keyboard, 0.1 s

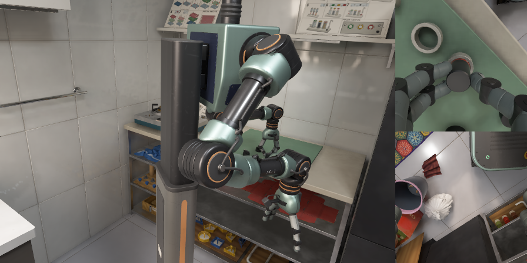R 292 578 711, 0 100 0, -35 0 94, 126, tips 0 -75 146, 12 74 147, -12 74 147. L 406 604 1358, 0 100 1, -99 0 -12, 17, tips 0 17 145, 12 -18 147, -12 -17 146. Base. Camera 1446, 2 34 94, 100 -5 0

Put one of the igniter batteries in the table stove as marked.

L> r7 x15
